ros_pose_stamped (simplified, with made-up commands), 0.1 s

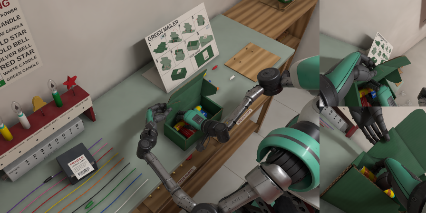R 510 142 44, 54 -10 -83, 84 9 54, 22, tips 15 29 124, 23 66 125, 6 66 124, -11 43 56, -22 42 51. L 544 202 167, -16 -97 -15, -99 17 -4, 0, tips 16 -43 124, 22 -57 125, 5 -57 122, -12 -56 119, -27 -57 109. Base. Camera 9 809 1142, 45 -46 -76, -72 -69 0
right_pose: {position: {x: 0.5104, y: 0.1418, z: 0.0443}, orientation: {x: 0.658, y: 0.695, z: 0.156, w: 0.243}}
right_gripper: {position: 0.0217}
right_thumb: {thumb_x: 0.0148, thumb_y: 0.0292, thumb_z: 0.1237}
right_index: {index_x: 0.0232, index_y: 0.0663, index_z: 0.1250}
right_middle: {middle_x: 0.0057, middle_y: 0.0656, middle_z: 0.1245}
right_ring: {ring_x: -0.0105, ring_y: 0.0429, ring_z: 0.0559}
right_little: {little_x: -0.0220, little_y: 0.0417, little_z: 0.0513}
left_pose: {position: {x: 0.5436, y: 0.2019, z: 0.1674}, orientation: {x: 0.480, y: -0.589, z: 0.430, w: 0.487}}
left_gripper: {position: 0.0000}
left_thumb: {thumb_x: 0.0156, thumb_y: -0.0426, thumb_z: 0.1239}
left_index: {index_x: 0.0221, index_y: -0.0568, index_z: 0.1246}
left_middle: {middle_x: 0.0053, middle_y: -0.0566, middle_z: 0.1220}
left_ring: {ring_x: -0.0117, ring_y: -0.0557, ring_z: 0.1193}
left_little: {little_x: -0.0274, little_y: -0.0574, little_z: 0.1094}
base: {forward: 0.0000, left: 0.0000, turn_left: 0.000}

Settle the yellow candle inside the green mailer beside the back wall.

right_pose: {position: {x: 0.5106, y: 0.1443, z: 0.0442}, orientation: {x: 0.638, y: 0.709, z: 0.170, w: 0.248}}
right_gripper: {position: 0.0067}
right_thumb: {thumb_x: 0.0160, thumb_y: 0.0395, thumb_z: 0.1212}
right_index: {index_x: 0.0227, index_y: 0.0613, index_z: 0.1239}
right_middle: {middle_x: 0.0055, middle_y: 0.0606, middle_z: 0.1227}
right_ring: {ring_x: -0.0108, ring_y: 0.0432, ring_z: 0.0555}
right_little: {little_x: -0.0212, little_y: 0.0408, little_z: 0.0520}
left_pose: {position: {x: 0.5437, y: 0.2018, z: 0.1665}, orientation: {x: 0.481, y: -0.588, z: 0.429, w: 0.488}}
left_thumb: {thumb_x: 0.0167, thumb_y: -0.0715, thumb_z: 0.1089}
left_index: {index_x: 0.0202, index_y: -0.0417, index_z: 0.1182}
left_middle: {middle_x: 0.0053, middle_y: -0.0497, middle_z: 0.1180}
left_ring: {ring_x: -0.0113, ring_y: -0.0523, ring_z: 0.1181}
left_little: {little_x: -0.0277, little_y: -0.0580, little_z: 0.1094}
